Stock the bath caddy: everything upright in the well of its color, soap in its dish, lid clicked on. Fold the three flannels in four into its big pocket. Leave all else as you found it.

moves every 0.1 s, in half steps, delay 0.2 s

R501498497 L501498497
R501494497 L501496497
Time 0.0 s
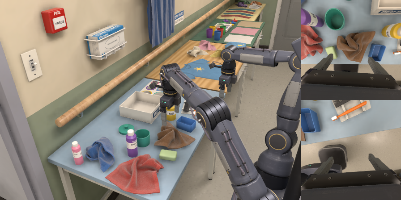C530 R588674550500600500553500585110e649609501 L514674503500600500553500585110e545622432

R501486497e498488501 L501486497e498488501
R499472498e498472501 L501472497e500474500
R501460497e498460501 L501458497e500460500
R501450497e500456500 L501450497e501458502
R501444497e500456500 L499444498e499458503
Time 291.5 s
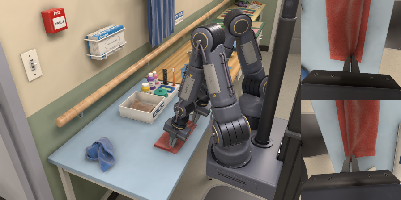C530 R546703534479597513418475551013e584572523 L514703489479597513582525449003e545570470

hold
R502500499501500502497
hold
R502498499500500500506
R503498501
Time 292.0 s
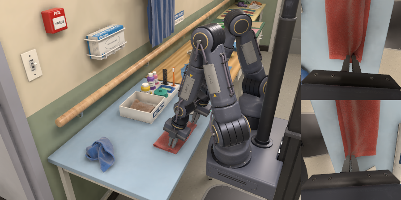C530 R546703534478597513418474551003e584572522 L514703489479597513582525449007e545570470

hold
hold
hold
R502500499500500500497
hold
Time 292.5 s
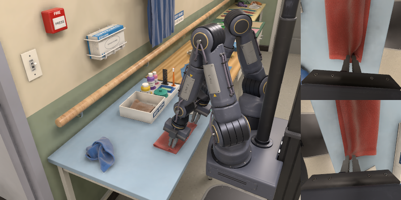C530 R547702534478597513418475551009e585572522 L514703489479597513582525449007e545570470

hold
R500498500500500500509
hold
hold
hold
hold
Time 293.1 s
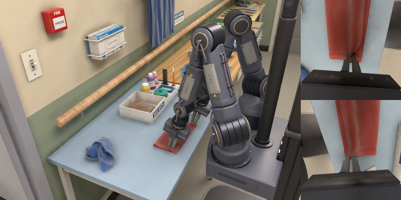C530 R546702535479597513418475551008e584572523 L514703489479597513582525449007e545570470

R502500499501500502508 L502500499501500502509
hold
R502498499500500500500 L502498499
hold
hold
R502500499
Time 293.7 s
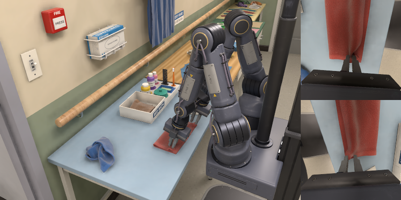C530 R546702534478597513418474551016e585572522 L514703489478597514582526449016e545570470

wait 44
R502498499500500500506 L502498499500500500506
R504496498 L504496498
R506492498500500500510 L506492498500500500509
R507486497 L507486497
R507482497 L507482497500498500500
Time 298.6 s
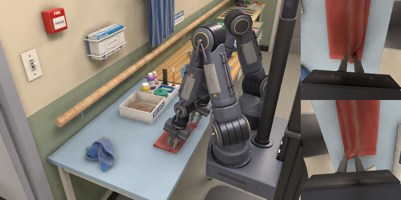C530 R547702534478597513418475551026e586571523 L515702489478597514582526449025e546570469

R510478498 L507480495
R512474502497504499500 L505478496499494498503
R512470508497506499500 L503478497500486496500
R514466518497510497503 L500476500501478493500
R516462528494512496500 L498476501501470491500
